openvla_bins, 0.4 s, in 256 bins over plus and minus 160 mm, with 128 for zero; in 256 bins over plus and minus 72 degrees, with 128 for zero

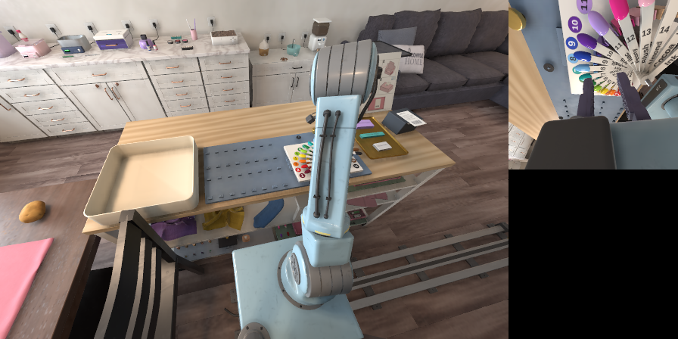R 295 -155 734, 0 63 78, 49 68 -54, 32. Camera 608, 0 -62 -78

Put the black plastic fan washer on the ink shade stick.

87 103 171 128 101 93 113
